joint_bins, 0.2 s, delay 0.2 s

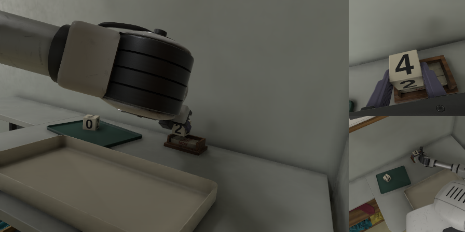R joints 62 82 -103 107 -148 41 61, 886 -36 73, 81 14 -57, 17 -98 0, 44. Torso joints 603. Base. Camera 203 -515 299, 78 58 -23, 61 -79 10

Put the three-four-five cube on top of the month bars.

127 126 127 127 126 128 128 83 128 128 128 128
